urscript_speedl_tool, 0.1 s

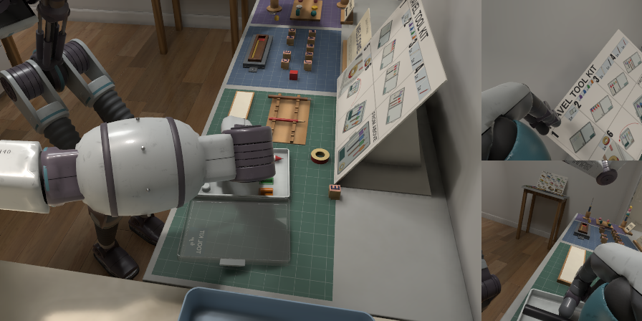R -58 621 700, -27 92 28, 20 -23 95, 0, tips 24 44 133, 27 69 135, 9 55 81. L 214 275 1074, 0 100 0, -78 0 62, 119, tips 21 14 152, 30 -130 154, 6 -130 154. Camera 643, -2 66 75, 100 3 0

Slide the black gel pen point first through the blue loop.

speedl(in_tool([-0.029, -0.007, 0.024, -0.04, 0.12, 0.01]), a=5) # right
rq_move(255) # right
set_thumb([0.000, 0.000, 0.000]) # right
set_index([0.000, 0.000, 0.000]) # right
set_middle([0.000, 0.000, 0.000]) # right
speedl(in_tool([-0.001, 0.000, 0.000, 0.00, 0.00, 0.00]), a=5) # left
rq_move(0) # left
set_thumb([0.000, 0.000, 0.000]) # left
set_index([0.000, 0.000, 0.000]) # left
set_middle([0.000, 0.000, 0.000]) # left
